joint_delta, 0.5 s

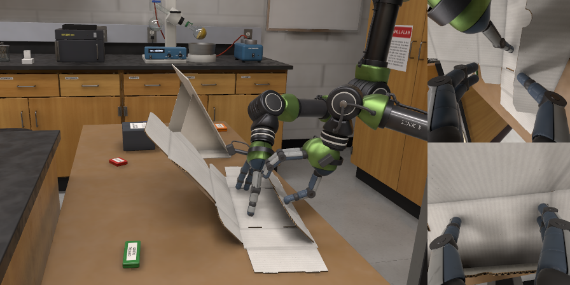R joints -19 -1 96 33 -71 103, 483 -34 17, 21 -3 -98, -4 -100 2, 126, tips 0 -76 145, 12 74 147, -12 75 146. L joints -29 -18 121 -4 -93 23, 434 79 95, 77 -8 -63, -63 7 -77, 67, tips 0 41 145, 12 -43 147, -12 -43 147. Torso joints 638. Base. Camera 692 947 464, -12 -95 -29, -99 11 3

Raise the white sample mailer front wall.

R503499476510517480492t500507503i500500500m500476506 L501504495498498499504t500503501i500500500m500500500 T498 B500500500
